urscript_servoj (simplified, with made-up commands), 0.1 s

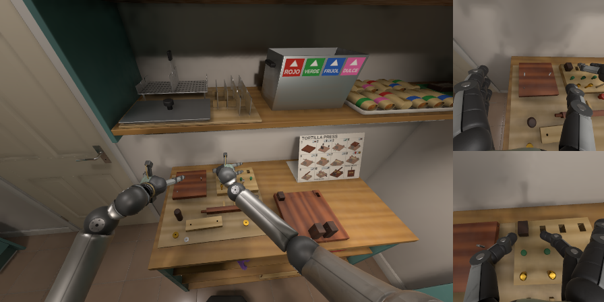R joints 30 2 -46 75 16 -55 117, 724 17 148, 76 9 -65, 11 -99 0, 39, tips 0 -29 145, 23 102 129, 0 28 147, -23 103 129. L joints -5 26 3 132 -37 -65 146, 558 271 274, 82 1 -58, 1 -100 0, 126, tips 0 76 145, 23 -74 147, 0 -74 147, -23 -74 147. Torso joints 923. Base. Head 0 41. Camera 139 2 798, 75 0 -66, 0 -100 0
right: servoj([0.5247, 0.0375, -0.8017, 1.3128, 0.2786, -0.9638, 2.0341])
right: rq_move(176)
right: set_thumb([0.000, -0.029, 0.145])
right: set_index([0.023, 0.102, 0.129])
right: set_middle([0.000, 0.028, 0.147])
right: set_ring([-0.023, 0.103, 0.129])
left: servoj([-0.0919, 0.4531, 0.0473, 2.3087, -0.6481, -1.1420, 2.5515])
left: rq_move(0)
left: set_thumb([0.000, 0.076, 0.145])
left: set_index([0.023, -0.074, 0.147])
left: set_middle([0.000, -0.074, 0.147])
left: set_ring([-0.023, -0.074, 0.147])
set_torso([0.923])
set_base([0.000, 0.000, 0.0000])
set_head([-0.0012, 0.7169])

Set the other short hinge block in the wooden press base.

right: servoj([0.5569, -0.0108, -0.8203, 1.2135, 0.2873, -0.9218, 2.0481])
right: set_index([0.023, 0.103, 0.130])
left: servoj([-0.0915, 0.4513, 0.0482, 2.3127, -0.6533, -1.1450, 2.5544])
set_base([0.000, 0.000, 0.0001])
